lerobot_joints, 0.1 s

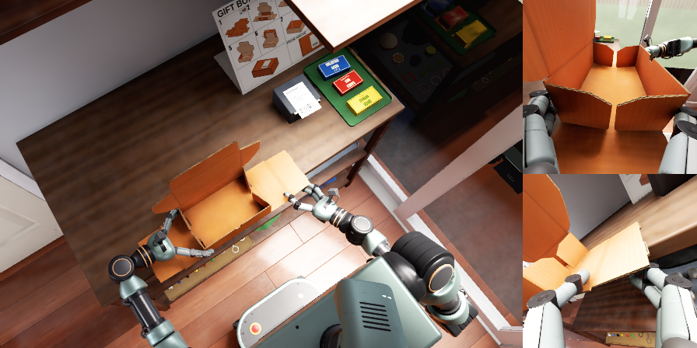R joints -37 16 114 121 -13 13, 422 -224 857, 93 32 -18, 18 -82 -55, 56, tips 0 -38 146, 12 35 146, -12 35 147. L joints 11 13 84 86 -90 6, 486 101 902, 4 -96 -29, -100 -5 1, 126, tips 0 90 136, 12 -79 142, -12 -78 144. Torso joints 719. Base. Camera 158 93 2089, 28 -20 -94, -56 -83 1
{"right_j1.pos": -37.4, "right_j2.pos": 16.1, "right_j3.pos": 113.7, "right_j4.pos": 121.1, "right_j5.pos": -12.9, "right_j6.pos": 13.1, "right_grip.pos": 44, "right_thumb_x.pos": 0.0, "right_thumb_y.pos": -37.5, "right_thumb_z.pos": 145.8, "right_index_x.pos": 11.5, "right_index_y.pos": 35.4, "right_index_z.pos": 146.3, "right_middle_x.pos": -11.5, "right_middle_y.pos": 35.5, "right_middle_z.pos": 146.8, "left_j1.pos": 11.1, "left_j2.pos": 13.2, "left_j3.pos": 84.4, "left_j4.pos": 86.1, "left_j5.pos": -90.4, "left_j6.pos": 6.3, "left_grip.pos": 100, "left_thumb_x.pos": 0.0, "left_thumb_y.pos": 89.7, "left_thumb_z.pos": 135.9, "left_index_x.pos": 11.5, "left_index_y.pos": -78.9, "left_index_z.pos": 142.5, "left_middle_x.pos": -11.5, "left_middle_y.pos": -78.3, "left_middle_z.pos": 143.8, "t1.pos": 718.6, "forward.pos": 0.0, "left.pos": 0.0, "turn_left.pos": 0.0}

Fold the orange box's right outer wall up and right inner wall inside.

{"right_j1.pos": -37.2, "right_j2.pos": 15.0, "right_j3.pos": 112.6, "right_j4.pos": 129.7, "right_j5.pos": -13.7, "right_j6.pos": -3.9, "right_grip.pos": 44, "right_thumb_x.pos": 0.0, "right_thumb_y.pos": -38.0, "right_thumb_z.pos": 145.8, "right_index_x.pos": 11.5, "right_index_y.pos": 35.4, "right_index_z.pos": 146.8, "right_middle_x.pos": -11.5, "right_middle_y.pos": 35.8, "right_middle_z.pos": 146.9, "left_j1.pos": 11.1, "left_j2.pos": 13.1, "left_j3.pos": 83.9, "left_j4.pos": 85.9, "left_j5.pos": -90.3, "left_j6.pos": 6.3, "left_grip.pos": 100, "left_thumb_x.pos": 0.0, "left_thumb_y.pos": 61.9, "left_thumb_z.pos": 147.6, "left_index_x.pos": 11.5, "left_index_y.pos": -71.6, "left_index_z.pos": 145.8, "left_middle_x.pos": -11.5, "left_middle_y.pos": -41.3, "left_middle_z.pos": 152.8, "t1.pos": 718.5, "forward.pos": 0.0, "left.pos": 0.0, "turn_left.pos": 0.0}
